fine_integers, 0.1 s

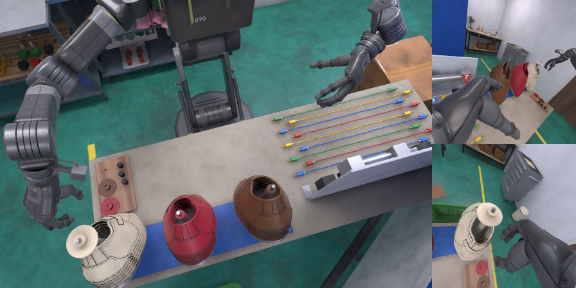R 555 -479 355, -4 8 -100, 79 -61 -8, 39, tips 15 19 125, 24 74 126, 7 74 126, -10 40 66, -22 39 59. L 391 216 378, -19 -83 -53, -96 26 -7, 96, tips 16 12 123, 21 -102 125, 3 -106 126, -13 -107 122, -27 -102 104. Base. Camera 745 -155 993, -37 8 -92, 26 97 -2
55475,-47850,35536,-27383,-13423,66,3942,1526,1947,12464,2418,7395,12563,669,7382,12555,-978,4015,6594,-2150,3925,5948,39139,21633,37849,13291,-18135,8153,9600,1560,1219,12303,2072,-10167,12549,339,-10592,12580,-1306,-10714,12183,-2740,-10155,10373,0,0,0

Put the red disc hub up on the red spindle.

53522,-49101,27730,-27781,-11985,326,3969,1539,1922,12466,2415,7403,12561,664,7431,12594,-981,4030,6599,-2135,3928,5947,39161,21617,37844,13297,-18132,8142,9600,1516,1157,12338,2098,-10491,12478,343,-10610,12578,-1289,-10625,12176,-2799,-10431,10189,6,-4,-1
